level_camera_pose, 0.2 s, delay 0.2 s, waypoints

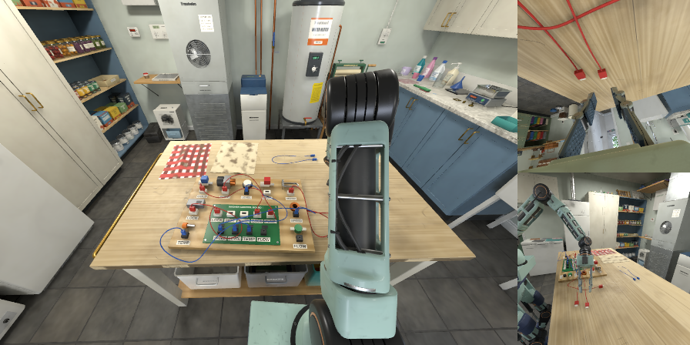R 452 580 433, 65 75 -14, 19 1 98, 36. Base. Camera 673, 0 68 74, 100 0 0
R613645358565575486519501598036 B500500500

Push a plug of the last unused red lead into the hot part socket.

R613648358565575487518501598036
